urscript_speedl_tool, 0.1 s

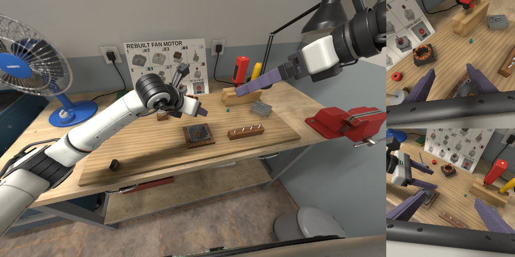R 181 177 349, -43 70 57, 80 0 60, 128. L 8 327 423, 37 68 63, 86 0 -51, 82. Base. Camera 1329, 0 72 69, 100 0 0

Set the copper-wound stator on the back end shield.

speedl(in_tool([0.000, 0.000, 0.000, 0.00, 0.00, 0.00]), a=5) # right
rq_move(0) # right
speedl(in_tool([0.110, -0.142, 0.148, 0.27, 0.04, -0.20]), a=5) # left
rq_move(68) # left
set_base([0.000, 0.000, 0.00])
